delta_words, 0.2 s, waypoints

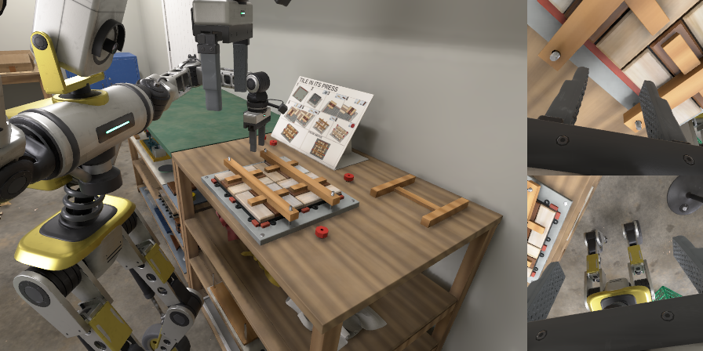R -51 107 477, 0 100 0, -24 0 -97, 110. L -15 399 986, 0 100 0, -43 0 -90, 52. Base. Camera 1364, 1 46 89, 100 -2 0

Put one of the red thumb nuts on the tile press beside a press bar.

R away 1 tipaway 0 L right 9 up 1 away 178 ccw 37 B500500500
